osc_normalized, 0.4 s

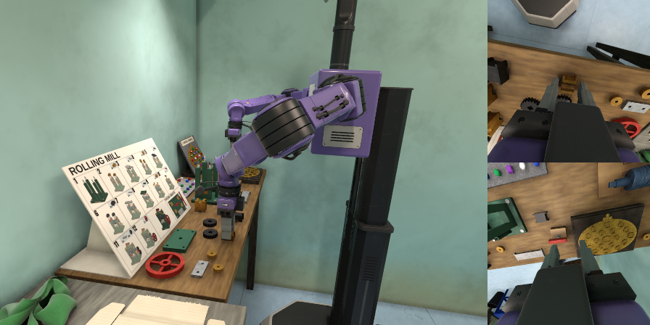R 439 -290 151, 1 1 -100, -1 -100 -1, 41. L 359 231 25, 0 0 -100, 2 100 0, 40. Base. Camera 214 1000 452, 13 -96 -25, -99 -15 4

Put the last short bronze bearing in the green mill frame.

[0.000, 0.000, 0.000, 0.000, 0.000, 0.000, 0.13, 0.002, 0.003, -0.006, 0.000, 0.000, 0.000, 0.16, 0.000, 0.000, 0.000]
